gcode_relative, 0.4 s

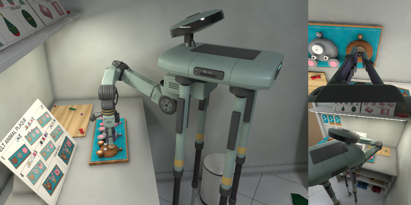R 383 317 85, 0 0 -100, -67 75 0, 12. Base. Camera -307 1060 752, 47 -77 -43, -85 -52 1

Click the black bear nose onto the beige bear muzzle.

G91 G1 X-0.1 Y0.2 Z-12.3 A0.0 B0.0 C0.0 S6.5
